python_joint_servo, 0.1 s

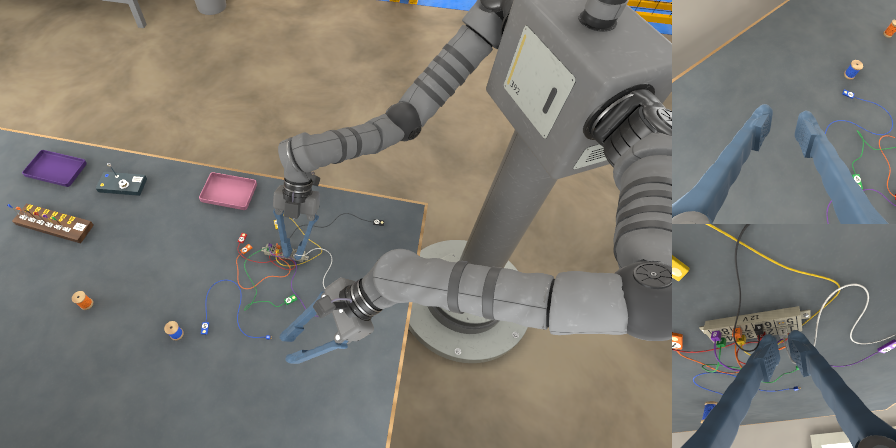R joints 43 -10 -17 69 57 -109 1, 670 42 38, 25 40 -88, -85 52 -1, 11. L joints 110 49 -126 97 -144 46 63, 732 319 186, 77 0 -64, 0 -100 0, 26. Camera 730 610 1016, -16 -52 -84, -95 31 -2
right.servo_j([0.759, -0.172, -0.295, 1.204, 0.991, -1.903, 0.011])
right.gripper.move(0.011)
left.servo_j([1.912, 0.863, -2.198, 1.697, -2.520, 0.806, 1.107])
left.gripper.move(0.026)

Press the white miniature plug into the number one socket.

right.servo_j([0.759, -0.172, -0.294, 1.207, 0.992, -1.906, 0.012])
